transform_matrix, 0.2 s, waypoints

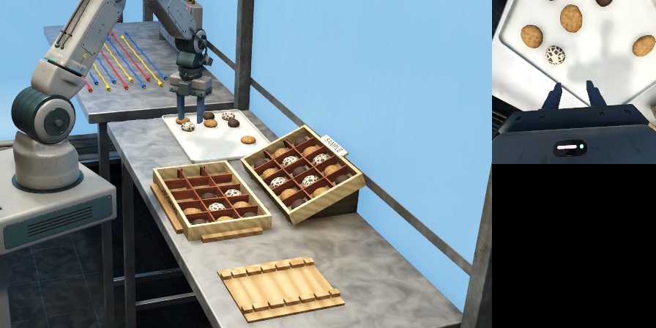R 554 100 930, 1 -1 -100, 43 -90 1, 48. Base. Camera -678 -1529 1706, 61 68 -41, 76 -65 4
matrix: 0.905 0.426 0.006 0.554 0.426 -0.905 -0.006 0.100 0.003 0.008 -1.000 0.930; gripper: 0.048
base: 0.000 0.000 0.000

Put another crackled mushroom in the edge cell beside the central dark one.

matrix: 0.908 0.420 0.012 0.585 0.420 -0.908 -0.001 0.154 0.011 0.006 -1.000 0.917
base: 0.000 0.000 -0.001
